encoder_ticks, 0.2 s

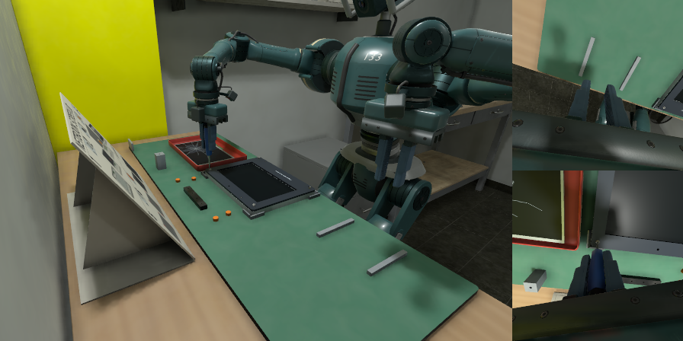R joints 103 26 -107 82 -77 80 29, 525 -121 108, 1 0 -100, -42 91 0, 17. L joints 120 77 -107 115 -79 99 -130, 374 360 182, 0 0 -100, 21 -98 0, 22. Torso joints 387. Base. Camera 793 647 392, -44 -80 -41, -88 48 2
3217,2343,830,2982,1169,2963,2375,17,3419,2924,827,3358,1153,3169,572,22,387,0,0,2048

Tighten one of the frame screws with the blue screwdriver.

3224,2338,809,2980,1185,2947,2683,0,3418,2923,826,3357,1153,3169,572,22,387,0,0,2048
